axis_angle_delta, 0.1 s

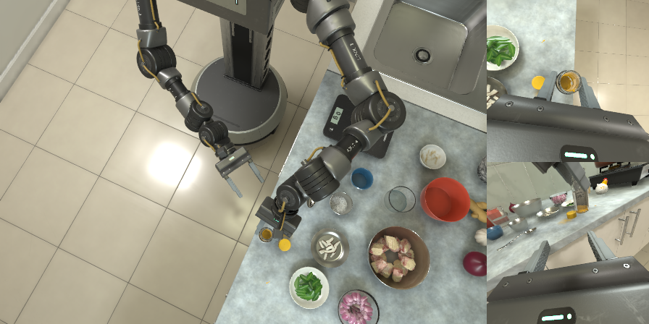R 561 317 36, 50 85 -14, 86 -51 0, 73. L 682 421 103, 56 -8 -82, -15 -99 -1, 41. Camera 740 381 1101, -22 -11 -97, -42 91 0

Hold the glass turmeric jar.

right position: 0.0 0.0 0.0; rotation: 0.21 -0.81 -0.55 0.1; gripper: 7.0
left position: -5.1 -2.4 -0.2; rotation: -0.07 0.15 -0.99 3.1; gripper: 3.4
